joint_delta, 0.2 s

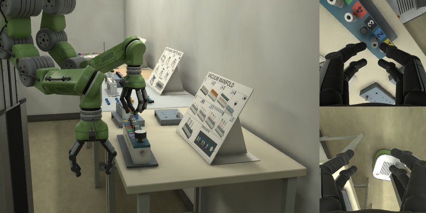R joints 43 -26 77 46 139 120 -99, 367 -462 934, 0 0 -100, -96 -27 0, 68, tips 18 -42 146, 18 42 146, -18 42 146, -18 -42 147. L joints -23 -16 50 82 112 157 107, 419 52 982, 0 0 -100, -88 47 0, 23, tips 19 20 147, 18 -19 147, -18 -19 146, -18 19 146. Torso joints 826. Base. Camera 634 -1548 1384, -7 97 -23, 100 7 0

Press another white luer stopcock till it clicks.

R500501500499500500500501t500500500i500501500m500500500r500499500 L498531492476500500502501t500500500i500499500m500501500r500500500 B500500500
